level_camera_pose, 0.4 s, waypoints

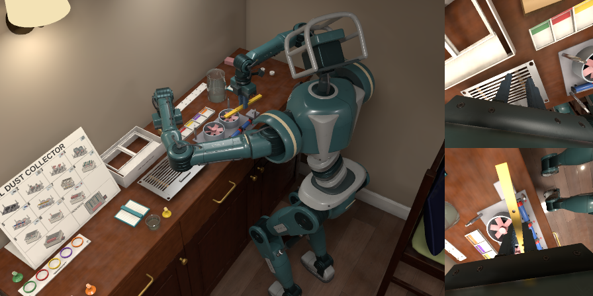R 46 1233 1537, 0 100 0, 66 0 -75, 15. L -255 1251 1363, 0 100 0, 96 0 28, 29. Base. Camera 1359, -2 70 72, 100 4 0
R512808634500600500566500425015 L436813591500600500596500528029 B500500500

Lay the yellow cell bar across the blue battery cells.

R503813619500600500579500438000
